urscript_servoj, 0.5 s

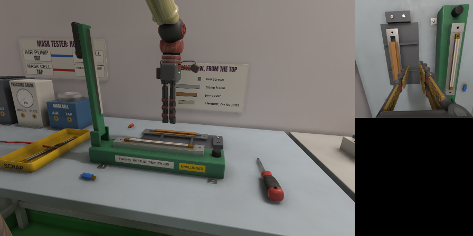R joints 29 29 28 74 0 49 -106, 613 -318 111, 0 0 -100, -97 23 0, 30. Torso joints 268. Base. Camera -34 -313 296, 96 -4 -29, -4 -100 3
servoj([0.5012, 0.5107, 0.4830, 1.2920, 0.0022, 0.8553, -1.8459])
rq_move(197)
set_torso([0.268])
set_base([0.000, 0.000, 0.0000])

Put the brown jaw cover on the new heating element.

servoj([0.4757, 0.7441, 0.4057, 1.0592, 0.0051, 0.9184, -1.8223])
set_base([0.000, 0.000, 0.0001])
